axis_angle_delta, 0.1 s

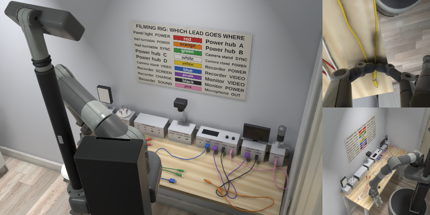R 441 355 8, 2 9 -100, -85 53 3, 0, tips 0 -14 158, 30 123 159, 0 7 160, -30 121 160. Base. Camera -809 -318 1312, 79 17 -59, 16 -99 -6

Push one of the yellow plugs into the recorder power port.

position: -0.1 -0.1 1.5; rotation: 0.24 0.96 -0.13 0.1; thumb: 0.0 0.5 -0.3; index: 0.0 -0.8 0.6; middle: 0.0 -0.8 -0.5; ring: 0.0 -0.4 0.3
base: 0.0 0.0 0.0
